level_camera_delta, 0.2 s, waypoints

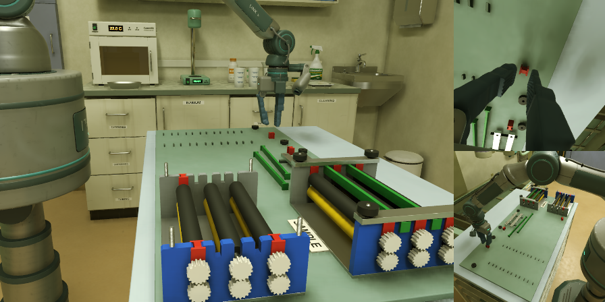R 160 233 1133, 1 100 0, 99 -1 14, 23. Base. Camera 296, 0 28 96, 100 -1 0

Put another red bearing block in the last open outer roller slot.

R500501499 B500500500
